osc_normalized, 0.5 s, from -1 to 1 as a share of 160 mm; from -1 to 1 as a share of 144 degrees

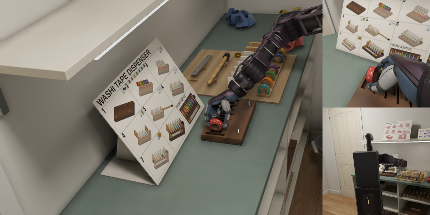R 544 -52 47, 15 54 -83, 96 -26 0, 24, tips 12 14 104, 12 63 106, 5 38 55, -8 35 49, -18 34 44. Base. Camera 488 992 785, 18 -83 -53, -98 -12 -14

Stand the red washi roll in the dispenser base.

[-0.005, -0.004, -0.055, 0.063, -0.017, 0.000, 0.80, 0.000, 0.000, 0.000, 0.000, 0.000, 0.000, 0.000, 0.000, 0.000, 0.000, 0.000, 0.000, 0.000, 0.000, 0.000, 0.000, 0.000, 0.000]
